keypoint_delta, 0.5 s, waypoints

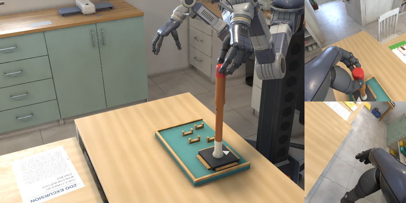R 41 574 1582, 0 100 0, -93 0 -37, 96, tips 15 -12 123, 21 106 124, 4 106 125, -13 107 122, -28 104 102. L 188 430 1003, -45 88 -11, -20 2 98, 24, tips 16 -25 125, 25 -65 126, 5 -64 126, -10 -43 56, -22 -42 51. Base. Camera 1585, -3 47 88, 100 5 0

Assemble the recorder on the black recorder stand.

R500500500500500500500501500 L500501499496501516502500486t499507500i499491500m500491500r500501504l500502504 B500500500
